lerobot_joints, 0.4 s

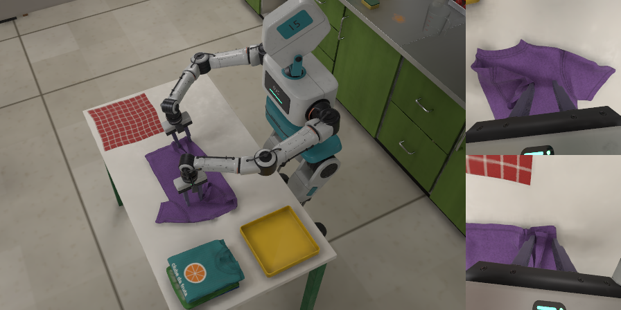R joints 79 30 -82 73 87 -96 -47, 515 -190 824, -17 0 -99, -99 0 17, 45. L joints 82 11 -84 43 83 -90 -58, 609 136 827, -4 0 -100, 100 0 -4, 48. Torso joints 313. Base. Camera 992 1272 2557, -29 -57 -77, -89 45 -1
{"right_j1.pos": 78.8, "right_j2.pos": 29.8, "right_j3.pos": -82.3, "right_j4.pos": 73.1, "right_j5.pos": 86.5, "right_j6.pos": -96.3, "right_j7.pos": -47.0, "right_grip.pos": 36, "left_j1.pos": 82.5, "left_j2.pos": 10.8, "left_j3.pos": -83.6, "left_j4.pos": 43.3, "left_j5.pos": 82.7, "left_j6.pos": -89.9, "left_j7.pos": -57.6, "left_grip.pos": 38, "t1.pos": 313.4, "forward.pos": 0.0, "left.pos": 0.0, "turn_left.pos": 0.0}

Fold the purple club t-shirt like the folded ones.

{"right_j1.pos": 81.2, "right_j2.pos": 32.8, "right_j3.pos": -83.0, "right_j4.pos": 79.3, "right_j5.pos": 82.7, "right_j6.pos": -91.0, "right_j7.pos": -44.0, "right_grip.pos": 38, "left_j1.pos": 84.7, "left_j2.pos": 9.1, "left_j3.pos": -83.0, "left_j4.pos": 40.0, "left_j5.pos": 82.4, "left_j6.pos": -90.0, "left_j7.pos": -59.2, "left_grip.pos": 38, "t1.pos": 313.5, "forward.pos": -0.2, "left.pos": 0.0, "turn_left.pos": 0.0}
